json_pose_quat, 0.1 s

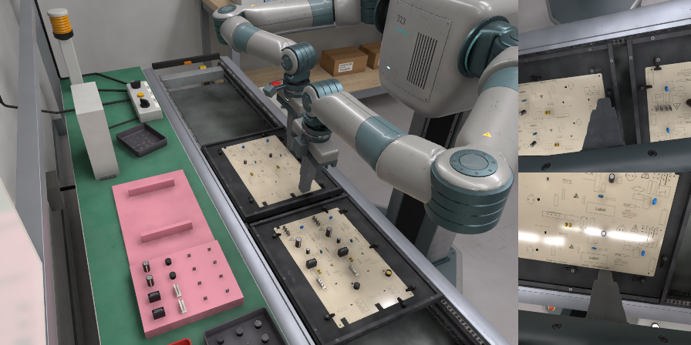R 401 -94 2, 0 0 -100, 1 -100 0, 0. L 466 97 19, 0 -14 -99, 0 99 -14, 0. Base. Camera 886 752 662, -33 -72 -62, -91 41 1
{"right": {"position": [0.401, -0.094, 0.002], "rotation": [0.001, -1.000, -0.003, -0.001], "gripper": 0.000}, "left": {"position": [0.466, 0.097, 0.019], "rotation": [0.000, -0.002, 0.998, -0.069], "gripper": 0.000}, "base": [0.000, 0.000, 0.000]}

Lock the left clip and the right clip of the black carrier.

{"right": {"position": [0.404, -0.094, 0.002], "rotation": [0.002, -1.000, -0.003, -0.001]}, "left": {"position": [0.466, 0.097, 0.018]}}
